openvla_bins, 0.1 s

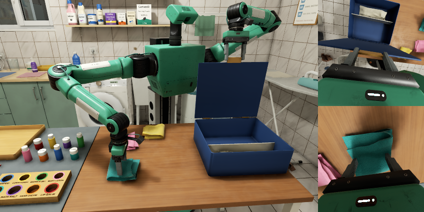R -162 260 821, 0 92 40, -3 40 -92, 80. L 368 -235 908, 1 99 17, -100 2 -5, 70. Base. Camera 1391, 0 -92 -39

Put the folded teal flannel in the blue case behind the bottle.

128 130 129 128 128 128 185 128 128 128 128 128 128 150 128 128 128
